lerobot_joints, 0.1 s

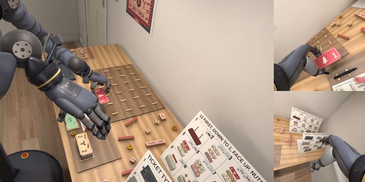R joints 72 44 -49 108 54 -97 47, 572 -214 466, 0 0 -100, 100 0 0, 96, tips 15 -12 123, 21 106 124, 4 106 125, -13 107 122, -28 104 102. L joints 2 37 -29 115 -4 -84 72, 452 288 126, 3 2 -100, -82 -58 -4, 47, tips 14 -13 125, 24 -75 125, 6 -76 125, -10 -43 56, -22 -42 51. Torso joints 850. Base. Camera 730 -554 882, -8 77 -64, 98 18 10
{"right_j1.pos": 71.6, "right_j2.pos": 44.4, "right_j3.pos": -48.7, "right_j4.pos": 108.3, "right_j5.pos": 54.4, "right_j6.pos": -97.5, "right_j7.pos": 47.3, "right_grip.pos": 100, "right_thumb_x.pos": 15.0, "right_thumb_y.pos": -12.0, "right_thumb_z.pos": 123.1, "right_index_x.pos": 21.1, "right_index_y.pos": 105.7, "right_index_z.pos": 124.2, "right_middle_x.pos": 4.0, "right_middle_y.pos": 106.3, "right_middle_z.pos": 125.3, "right_ring_x.pos": -12.5, "right_ring_y.pos": 106.7, "right_ring_z.pos": 121.6, "right_little_x.pos": -28.1, "right_little_y.pos": 104.4, "right_little_z.pos": 102.2, "left_j1.pos": 2.3, "left_j2.pos": 36.7, "left_j3.pos": -28.8, "left_j4.pos": 114.7, "left_j5.pos": -4.3, "left_j6.pos": -83.7, "left_j7.pos": 72.4, "left_grip.pos": 49, "left_thumb_x.pos": 14.4, "left_thumb_y.pos": -13.1, "left_thumb_z.pos": 124.6, "left_index_x.pos": 23.8, "left_index_y.pos": -75.5, "left_index_z.pos": 125.3, "left_middle_x.pos": 6.5, "left_middle_y.pos": -75.6, "left_middle_z.pos": 125.2, "left_ring_x.pos": -9.9, "left_ring_y.pos": -43.3, "left_ring_z.pos": 55.6, "left_little_x.pos": -22.0, "left_little_y.pos": -42.1, "left_little_z.pos": 50.7, "t1.pos": 850.1, "forward.pos": 0.0, "left.pos": 0.0, "turn_left.pos": 0.0}

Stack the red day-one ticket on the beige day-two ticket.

{"right_j1.pos": 71.6, "right_j2.pos": 44.4, "right_j3.pos": -48.6, "right_j4.pos": 108.3, "right_j5.pos": 54.5, "right_j6.pos": -97.5, "right_j7.pos": 47.3, "right_grip.pos": 100, "right_thumb_x.pos": 14.9, "right_thumb_y.pos": -12.0, "right_thumb_z.pos": 123.1, "right_index_x.pos": 21.1, "right_index_y.pos": 105.6, "right_index_z.pos": 124.3, "right_middle_x.pos": 3.9, "right_middle_y.pos": 106.3, "right_middle_z.pos": 125.3, "right_ring_x.pos": -12.6, "right_ring_y.pos": 106.7, "right_ring_z.pos": 121.6, "right_little_x.pos": -28.1, "right_little_y.pos": 104.3, "right_little_z.pos": 102.2, "left_j1.pos": 5.3, "left_j2.pos": 29.7, "left_j3.pos": -34.4, "left_j4.pos": 114.3, "left_j5.pos": -10.0, "left_j6.pos": -89.3, "left_j7.pos": 73.2, "left_grip.pos": 34, "left_thumb_x.pos": 15.5, "left_thumb_y.pos": -26.4, "left_thumb_z.pos": 123.4, "left_index_x.pos": 23.1, "left_index_y.pos": -68.7, "left_index_z.pos": 124.4, "left_middle_x.pos": 6.3, "left_middle_y.pos": -70.2, "left_middle_z.pos": 124.1, "left_ring_x.pos": -10.0, "left_ring_y.pos": -43.5, "left_ring_z.pos": 55.5, "left_little_x.pos": -21.6, "left_little_y.pos": -42.1, "left_little_z.pos": 50.6, "t1.pos": 850.1, "forward.pos": 0.0, "left.pos": 0.0, "turn_left.pos": 0.0}
